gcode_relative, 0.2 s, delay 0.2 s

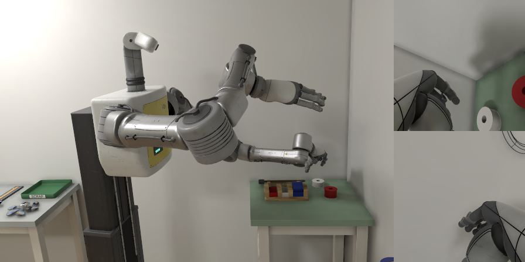R 612 -4 544, 46 76 -47, 86 -51 1, 104, tips 9 -10 133, 25 112 135, 7 113 135, -11 113 131. L 672 557 115, -16 44 -88, -75 -63 -18, 49, tips 11 -6 134, 17 -96 136, 7 -47 80, -11 -43 71. Base. Camera 606 -1111 732, -28 93 -24, 96 27 -8

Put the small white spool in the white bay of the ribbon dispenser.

T2 G91 G1 X8.4 Y8.4 Z-11.1 A2.9 B5.5 C-4.3 S49.3
